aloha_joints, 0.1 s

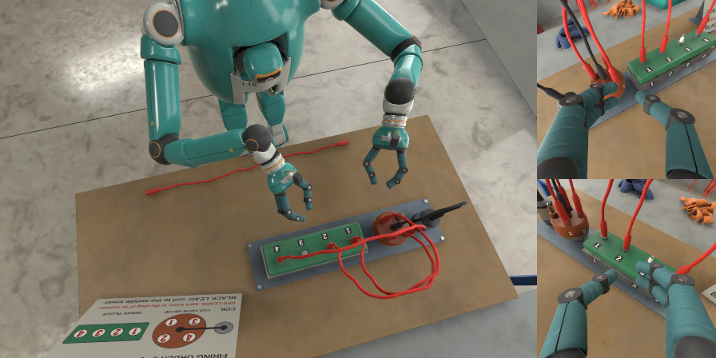R joints 59 31 -36 110 25 -79 119, 586 -33 165, 75 30 -59, 47 -86 17, 25, tips 0 -21 145, 12 20 147, -12 20 146. L joints 43 53 -18 115 -132 64 -82, 580 201 180, 75 -36 -56, -54 -82 -20, 24, tips 0 21 146, 12 -20 147, -12 -20 147. Torso joints 476. Base. Camera 738 -191 951, -32 12 -94, 33 94 1
[0.747, 0.932, -0.315, 2.011, -2.299, 1.124, -1.424, 0.19, 0.000, 0.021, 0.146, 0.012, -0.020, 0.147, -0.012, -0.020, 0.147, 1.021, 0.545, -0.629, 1.916, 0.439, -1.374, 2.071, 0.19, 0.000, -0.021, 0.145, 0.012, 0.020, 0.147, -0.012, 0.020, 0.146, 0.476, 0.000, 0.000, 0.000]

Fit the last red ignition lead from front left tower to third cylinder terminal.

[0.798, 1.000, -0.341, 2.032, -2.160, 1.219, -1.501, 0.20, 0.000, 0.021, 0.146, 0.012, -0.020, 0.147, -0.012, -0.020, 0.147, 1.010, 0.684, -0.578, 2.013, 0.657, -1.465, 1.965, 0.19, 0.000, -0.021, 0.145, 0.012, 0.020, 0.146, -0.012, 0.021, 0.146, 0.476, 0.000, 0.000, 0.000]
